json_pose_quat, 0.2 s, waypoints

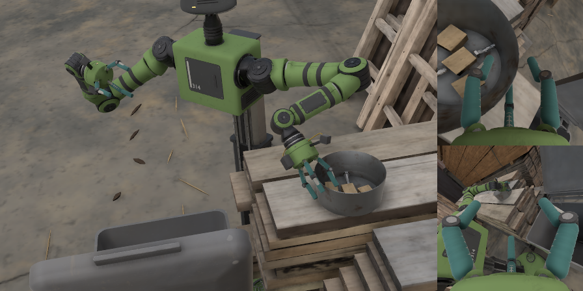R 408 -90 1348, 4 99 -12, 100 -4 -1, 102. L 335 579 1152, 29 75 -59, 73 22 64, 66. Camera 1444 1189 2194, -62 -55 -57, -60 79 -10
{"right": {"position": [0.408, -0.090, 1.348], "rotation": [0.464, -0.541, -0.515, -0.477], "gripper": 0.102}, "left": {"position": [0.335, 0.579, 1.152], "rotation": [0.062, -0.434, -0.780, -0.446], "gripper": 0.066}}

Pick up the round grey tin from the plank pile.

{"left": {"position": [0.335, 0.579, 1.140], "rotation": [0.062, -0.436, -0.779, -0.446], "gripper": 0.067}}
